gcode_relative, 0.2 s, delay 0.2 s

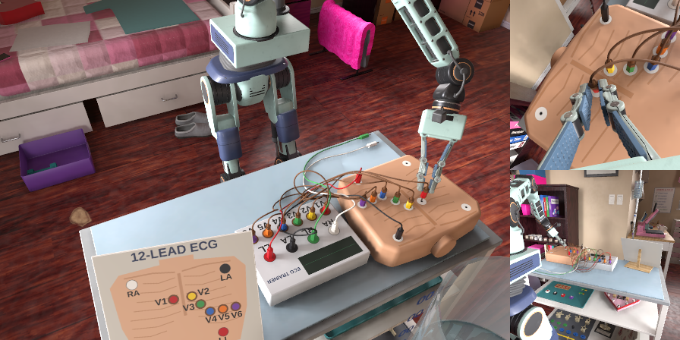R 705 156 131, 44 -42 -79, -70 -71 -2, 13. Base. Camera 1157 -542 860, -65 31 -69, 43 90 0

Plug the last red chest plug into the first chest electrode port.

G91 G1 X0.5 Y-0.4 Z-4.7 A0.0 B0.0 C0.0 S0.2
